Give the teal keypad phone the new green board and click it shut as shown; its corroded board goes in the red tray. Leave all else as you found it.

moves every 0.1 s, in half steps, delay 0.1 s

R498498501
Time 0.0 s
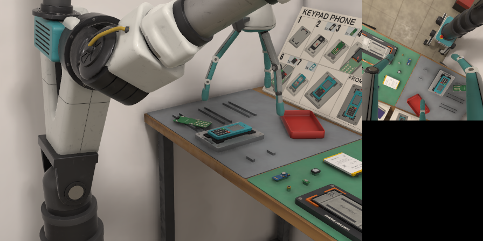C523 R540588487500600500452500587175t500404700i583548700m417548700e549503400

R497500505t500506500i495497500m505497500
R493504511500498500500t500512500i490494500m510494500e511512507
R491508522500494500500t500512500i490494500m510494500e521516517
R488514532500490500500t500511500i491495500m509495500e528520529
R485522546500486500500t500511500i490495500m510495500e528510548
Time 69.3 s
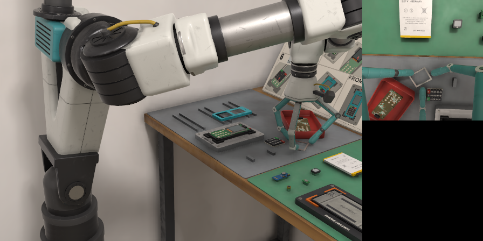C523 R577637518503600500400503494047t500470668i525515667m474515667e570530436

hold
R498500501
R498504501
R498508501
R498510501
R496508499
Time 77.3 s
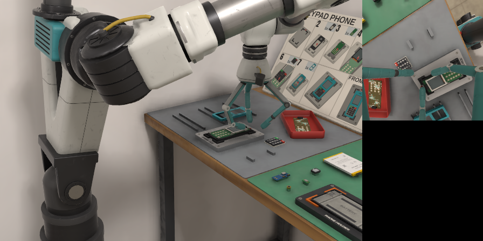C523 R550630529501600497412502547046t500470667i525514667m474514667e566520453

R570528471
R545530482500500498500
R525526491
R509516496
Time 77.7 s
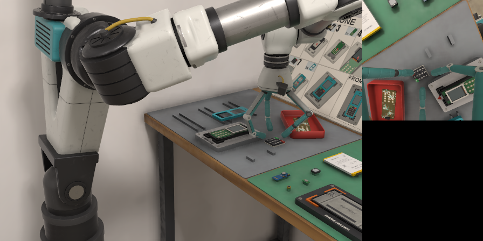C523 R561634524501600498412502547046t500470667i525514667m474514667e568524446

R502508500500500498500
hold
hold
hold
R498502500
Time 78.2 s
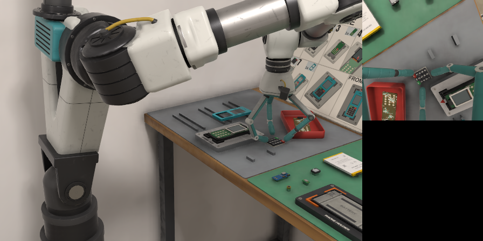C523 R562636524502600498412503547046t500470667i525514667m474514667e568525446

R498504500
R498508500
R498510501
R498508501
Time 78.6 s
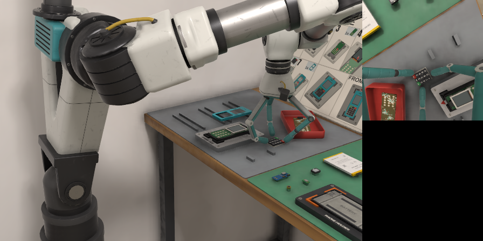C523 R562637524502600498412503547046t500470667i525514667m474514667e569526446

R496506501
Re500500500
hold
hold
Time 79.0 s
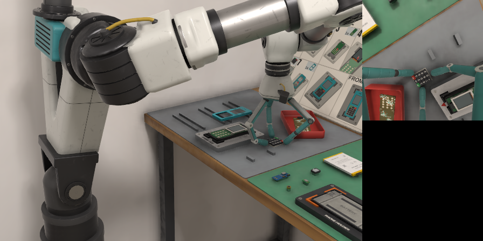C523 R562639524502600498412503547046t500470667i525514667m474514667e569526446

hold
hold
Rt500505500i495497500m505498500
Rt500511500i490495500m510495500
Rt500512500i490494500m510494500
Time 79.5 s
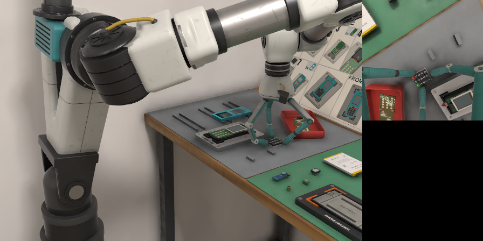C523 R562639524502600498412503547039t500474667i522513667m477513667e568526446

Rt500503500i499499500m502499500
Rt500502497i499499498m503497497
Rt500504496i496498496m506495495
Rm505495496
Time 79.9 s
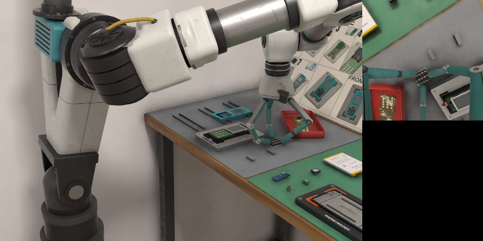C523 R562639524502600498412503547032t500478667i518510667m480513668e568526446

Rt500504498i496498499
hold
hold
R498494500
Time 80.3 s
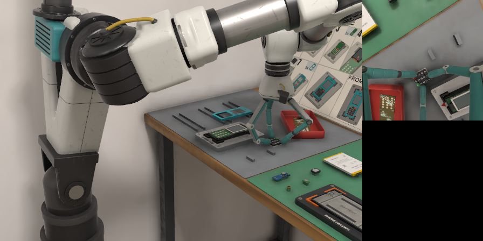C523 R562639524502600498412503547032t500477667i518510666m480512667e568526446

R500492500
R500486502
R496482501
R487472501
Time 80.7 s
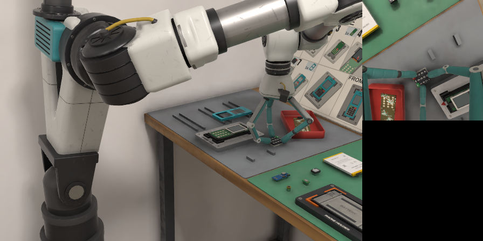C523 R562637524502600498412503547031t500477667i518510667m480512667e568526446

R475462502
R452460505
R428462510
R403470512
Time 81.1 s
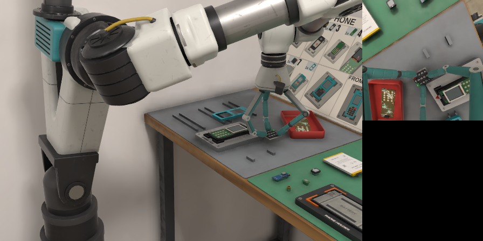C523 R558632525502600498412503547031t500477667i518510667m480512667e567523446

R386478514
R380486513e481470547
R384492512
R399498509
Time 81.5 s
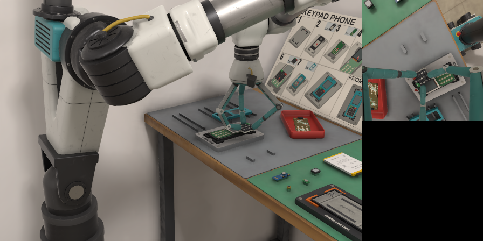C523 R542629527503600498412503547031t500477667i518510667m480512667e565518451

R418506507
R443510505
R464514504
hold
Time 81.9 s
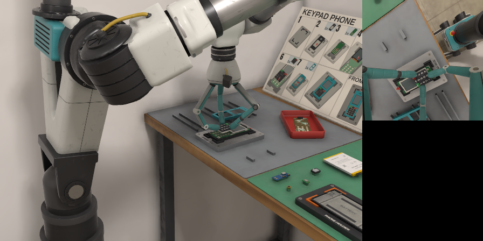C523 R530630528503600498412503547031t500477667i518510667m480512667e562515459

R489506502
hold
hold
hold
R498502500498498501500
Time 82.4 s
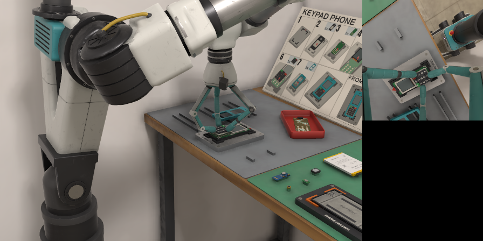C523 R528631528502600498412503547031t500477667i518510667m480512667e562516461

R498506501
R498508501498500501500
R498508501
hold
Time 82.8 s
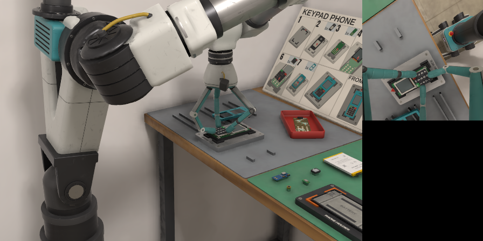C523 R528633528501600497412503547031t500477667i518510667m480512667e562517461

R498504501i497499498m505494496
hold
hold
hold
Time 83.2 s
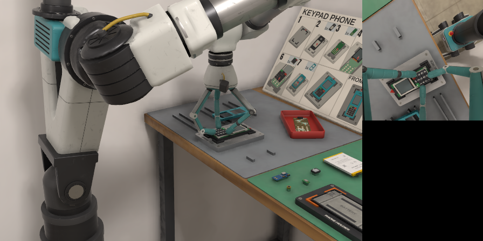C523 R528633528501600497412502547031t500477667i517510666m480512667e562517462

R498498500
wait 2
Rt500502499i499500500m503497499
R498496501t500500499i500500501m501500500
Rt500499500i501501500m499501500
Rt500498500i502501500m498501500
